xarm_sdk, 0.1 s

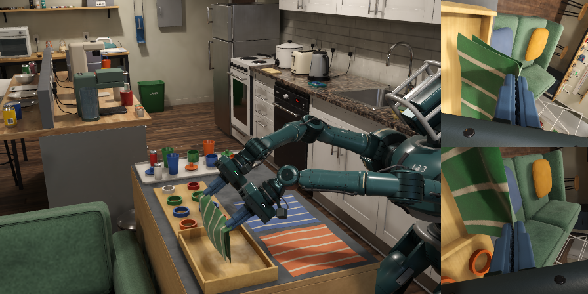R 768 -111 186, 81 8 -58, 58 3 81, 2. L 760 97 178, 80 -7 -60, 60 3 80, 2. Base. Camera 1114 1222 811, -26 -91 -32, -96 29 -2
right.set_servo_cartesian([768.2, -111.1, 185.9, 125.5, -1.4, 94.5])
right.set_gripper_position(16)
left.set_servo_cartesian([760.3, 97.4, 178.2, 126.6, 3.8, 87.7])
left.set_gripper_position(15)
base.move(0.0, 0.0, 0.0)

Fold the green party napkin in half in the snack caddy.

right.set_servo_cartesian([792.9, -110.5, 180.9, 121.2, -1.3, 94.6])
right.set_gripper_position(0)
left.set_servo_cartesian([786.0, 97.9, 172.1, 122.3, 3.5, 87.8])
left.set_gripper_position(0)
base.move(0.0, -0.1, 0.0)
